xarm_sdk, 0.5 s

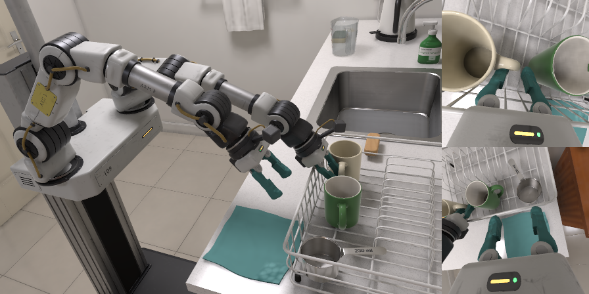R 663 -149 207, 63 0 -78, 0 -100 0, 50. L 740 39 89, 63 0 -78, 0 -100 0, 21. Camera 864 -692 690, -42 72 -55, 90 41 -15
right.set_servo_cartesian([663.2, -149.2, 206.8, -179.7, -38.8, -0.2])
right.set_gripper_position(589)
left.set_servo_cartesian([739.6, 38.7, 89.0, -179.7, -39.1, -0.2])
left.set_gripper_position(243)

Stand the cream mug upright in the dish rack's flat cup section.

right.set_servo_cartesian([663.1, -149.1, 206.9, -179.7, -38.8, -0.2])
left.set_servo_cartesian([710.0, 37.9, 129.6, -180.1, -39.2, 0.0])
left.set_gripper_position(586)
